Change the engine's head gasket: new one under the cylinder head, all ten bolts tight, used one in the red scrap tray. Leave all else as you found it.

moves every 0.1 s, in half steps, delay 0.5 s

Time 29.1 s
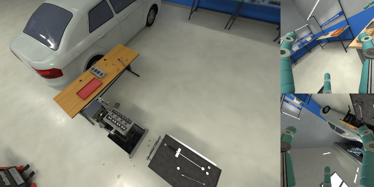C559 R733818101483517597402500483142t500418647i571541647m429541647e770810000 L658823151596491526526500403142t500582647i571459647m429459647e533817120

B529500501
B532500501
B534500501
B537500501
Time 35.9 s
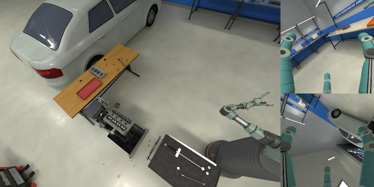C559 R901818357480518596402500479142t500418647i571541647m429541647e942810235 L825823404595491529529500404142t500582647i571459647m429459647e701817369

B530506540
B536507547
B541508553
B545509559
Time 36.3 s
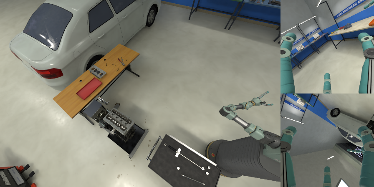C559 R900818361477517596403500477142t500418647i571541647m429541647e943810240 L822822406595491531532501405142t500582647i571459647m429459647e700817369

B549511565
B553512570
B556512574
B558513576
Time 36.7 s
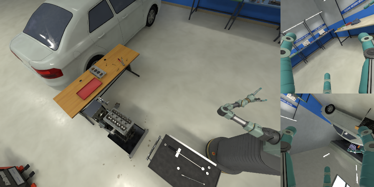C559 R893818384466517593406500466142t500418647i571541647m429541647e949810266 L810823420590492542542500409142t500582647i571459647m429459647e694817369

B559513579
B561514580
B561514581
B561514580
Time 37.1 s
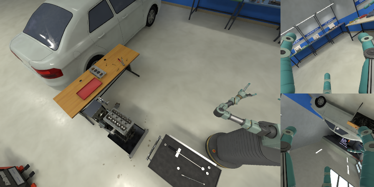C559 R873818423448517584415500447142t500418647i571541647m429541647e952810323 L784823441580492560560500420142t500582647i571459647m429459647e680817366

B560514580
B559513578
B556512574
B553511570
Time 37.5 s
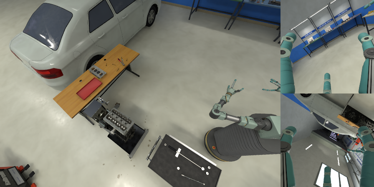C559 R843818458431517570429500430142t500418647i571541647m429541647e942810378 L753823456565492576576500435142t500582647i571459647m429459647e667817360

B550511566
B546510561
B541509555
B537507548
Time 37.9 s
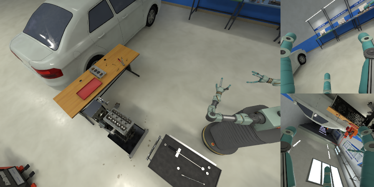C559 R812818483419518556443500418142t500418647i571541647m429541647e927810417 L723823464549492587587500451142t500582647i571459647m429459647e659817354

B532506541
B526504534
B519504526
B513502518
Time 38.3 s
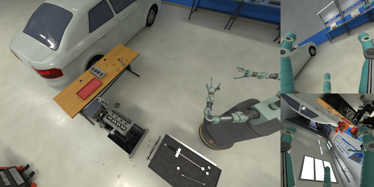C559 R778818500410518540459500409142t500418647i571541647m429541647e903810457 L695823466533492594594500467142t500582647i571459647m429459647e651817346

B507501509
B503500504
B503501501
B505501501
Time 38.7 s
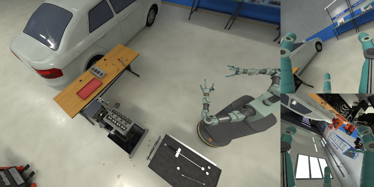C559 R756818508406518530469500405142t500418647i571541647m429541647e884810481 L677823465523491597597500477142t500582647i571459647m429459647e647817340

B509501502
B512501503
L498500502 B515502504
B517502504
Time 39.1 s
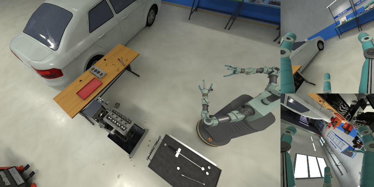C559 R752818509406517528472500404142t500418647i571541647m429541647e878810487 L674823463520491598598500480142t500582647i571459647m429459647e645817338

B520503506
B523503506
B526504507
B529504508
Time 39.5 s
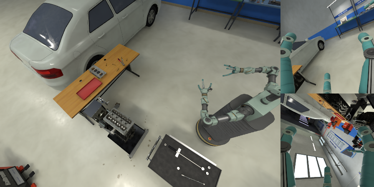C559 R749818512405517527472500404142t500418647i571541647m429541647e875810490 L671823466519491598598500481142t500582647i571459647m429459647e644817341

B532504509
B534505510
B537505510
B539506511
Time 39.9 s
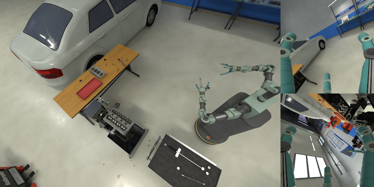C559 R742818518405517526474500404142t500418647i571541647m429541647e869810498 L665823471518491598598500482142t500582647i571459647m429459647e640817344

B542505511
B544506512
B546506512
B548507513
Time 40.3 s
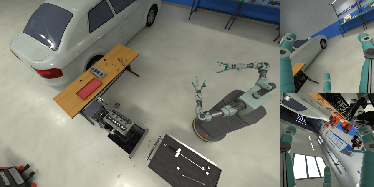C559 R729818529404517523477500403142t500418647i571541647m429541647e855810513 L653823480515492598599500485142t500582647i571459647m429459647e631817353

B550507514
B552508515
B554508515
B555508515
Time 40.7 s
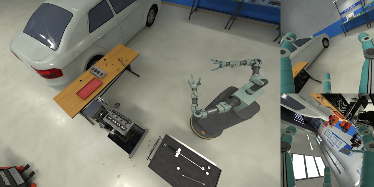C559 R716818539404517520479500402142t500418647i571541647m429541647e845810525 L641823488512491599599500488142t500582647i571459647m429459647e624817359

B557508515
B558509516
B560509517
B561509517
